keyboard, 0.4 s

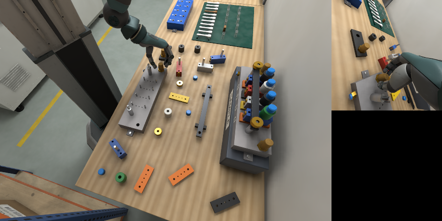R -45 464 493, 7 97 -23, 97 -1 25, 30, tips 15 24 124, 21 69 125, 4 69 125. Base. Camera 524, -4 86 50, 100 5 0

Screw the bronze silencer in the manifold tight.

> x9 thumb 0 6 0 index 0 -4 0 middle 0 -5 1
